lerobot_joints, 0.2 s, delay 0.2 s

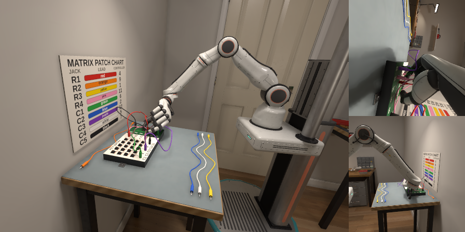R joints 13 47 94 -77 -87 0, 721 110 58, 70 50 -51, -54 84 8, 28, tips 18 32 174, 23 100 175, 9 62 99, -14 58 88, -31 56 79. Torso joints 515. Base. Camera 587 861 413, 0 -94 -34, -100 -3 9
{"j1.pos": 12.6, "j2.pos": 47.3, "j3.pos": 93.6, "j4.pos": -77.0, "j5.pos": -86.5, "j6.pos": -0.3, "grip.pos": 20, "thumb_x.pos": 18.4, "thumb_y.pos": 32.0, "thumb_z.pos": 173.6, "index_x.pos": 22.7, "index_y.pos": 100.2, "index_z.pos": 175.1, "middle_x.pos": 8.7, "middle_y.pos": 62.2, "middle_z.pos": 99.2, "ring_x.pos": -14.3, "ring_y.pos": 58.3, "ring_z.pos": 87.7, "little_x.pos": -31.1, "little_y.pos": 56.5, "little_z.pos": 79.4, "t1.pos": 515.4, "forward.pos": 0.0, "left.pos": 0.0, "turn_left.pos": 0.0}

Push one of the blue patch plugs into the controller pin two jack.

{"j1.pos": 14.0, "j2.pos": 37.4, "j3.pos": 96.6, "j4.pos": -88.5, "j5.pos": -87.1, "j6.pos": 15.0, "grip.pos": 34, "thumb_x.pos": 21.4, "thumb_y.pos": 20.8, "thumb_z.pos": 176.1, "index_x.pos": 21.3, "index_y.pos": 114.0, "index_z.pos": 177.7, "middle_x.pos": 8.8, "middle_y.pos": 62.4, "middle_z.pos": 105.7, "ring_x.pos": -14.3, "ring_y.pos": 58.2, "ring_z.pos": 91.4, "little_x.pos": -30.3, "little_y.pos": 56.4, "little_z.pos": 82.2, "t1.pos": 516.1, "forward.pos": 0.2, "left.pos": 0.1, "turn_left.pos": 0.0}
